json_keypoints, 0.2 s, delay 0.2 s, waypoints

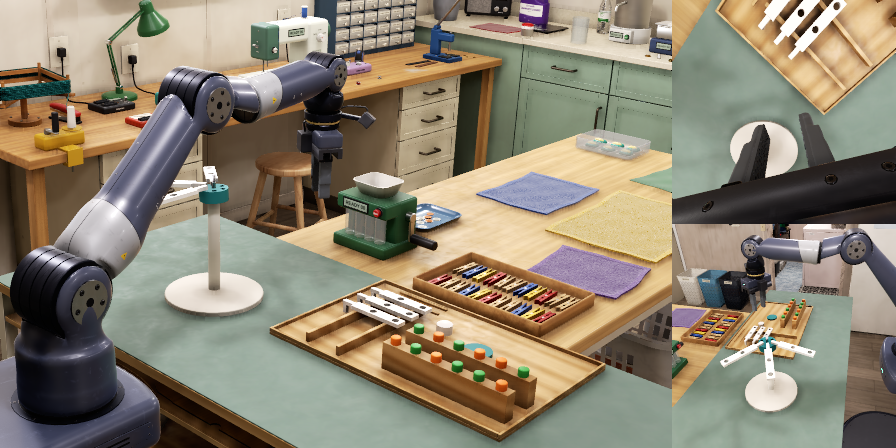R 679 62 258, 0 0 -100, -51 -86 0, 34. Base. Camera -689 -1161 869, 71 61 -35, 66 -75 4
{"arm": {"points": [678.2, 62.3, 378.4, 692.2, 85.2, 258.4, 664.9, 38.9, 258.4]}, "base": [0.0, 0.0, 0.000]}

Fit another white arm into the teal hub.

{"arm": {"points": [695.6, 5.9, 281.3, 720.2, 17.1, 161.3, 670.7, -3.8, 161.2]}, "base": [0.0, -0.2, 0.000]}
